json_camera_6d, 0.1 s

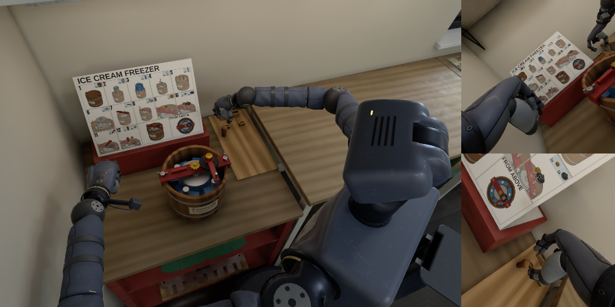R -29 -151 1270, 0 53 85, -74 -57 36, 39, tips 15 20 124, 23 74 125, 6 74 125, -10 40 66, -21 39 60. L -340 68 901, -10 15 98, 5 99 -14, 0, tips 21 -44 80, 18 -48 124, 6 -44 74, -10 -40 67, -22 -39 60. Base. Camera 1063, 6 -62 -78
{"right": {"position": [-0.029, -0.151, 1.270], "rotation": [-0.671, 0.627, -0.397, -0.742, -0.567, 0.358], "gripper": 0.039, "thumb": [0.015, 0.020, 0.124], "index": [0.023, 0.074, 0.125], "middle": [0.006, 0.074, 0.125], "ring": [-0.010, 0.040, 0.066], "little": [-0.021, 0.039, 0.060]}, "left": {"position": [-0.340, 0.068, 0.901], "rotation": [0.994, -0.040, 0.105, 0.055, 0.988, -0.145], "gripper": 0.000, "thumb": [0.021, -0.044, 0.080], "index": [0.018, -0.048, 0.124], "middle": [0.006, -0.044, 0.074], "ring": [-0.010, -0.040, 0.067], "little": [-0.022, -0.039, 0.060]}, "base": [0.000, 0.000, 0.000]}

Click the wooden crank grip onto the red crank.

{"right": {"position": [-0.025, -0.154, 1.316], "rotation": [-0.740, 0.512, -0.435, -0.670, -0.614, 0.417], "gripper": 0.039, "thumb": [0.015, 0.019, 0.125], "index": [0.024, 0.074, 0.125], "middle": [0.006, 0.074, 0.125], "ring": [-0.011, 0.040, 0.066], "little": [-0.022, 0.039, 0.059]}, "left": {"position": [-0.340, 0.068, 0.901], "rotation": [0.994, -0.040, 0.105, 0.055, 0.988, -0.145], "gripper": 0.000, "thumb": [0.022, -0.045, 0.081], "index": [0.017, -0.048, 0.124], "middle": [0.006, -0.043, 0.075], "ring": [-0.010, -0.040, 0.066], "little": [-0.022, -0.039, 0.061]}, "base": [0.000, 0.000, -0.001]}
